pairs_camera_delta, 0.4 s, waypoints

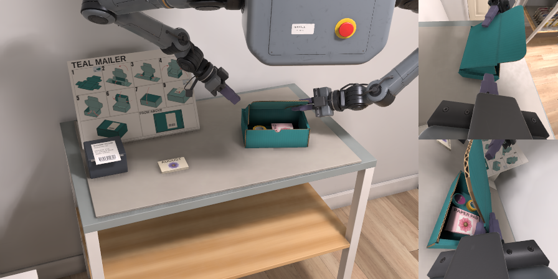R 296 -115 1790, -87 10 48, -8 -100 5, 9. L 86 -135 1742, 70 58 40, 2 55 -83, 0. Base. Camera 1016, 0 -84 -55

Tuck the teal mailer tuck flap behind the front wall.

R: position x=+0 y=+5 z=+1 rotation rx=+2.5 ry=+0.0 rz=+0.1 grip=-9 | L: position x=+35 y=-22 z=-37 rotation rx=+13.9 ry=-3.7 rz=+3.8 grip=+1 | base forward=+0 left=+0 turn_left=+0.0
